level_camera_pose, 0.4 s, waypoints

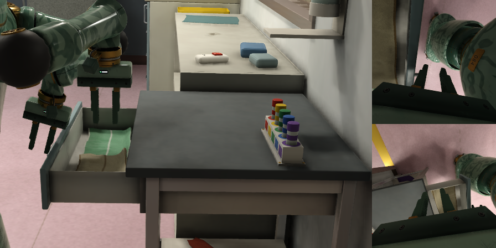R -163 368 1128, 0 100 0, -100 0 -3, 30. L -368 523 1343, -27 96 0, -96 -27 -2, 30. Base. Camera 1258, 1 32 95, 100 -3 0
R459592532500600500400500497030 L408631586473596500404473498030 B500500500

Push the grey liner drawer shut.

L415632586479598501402479497030
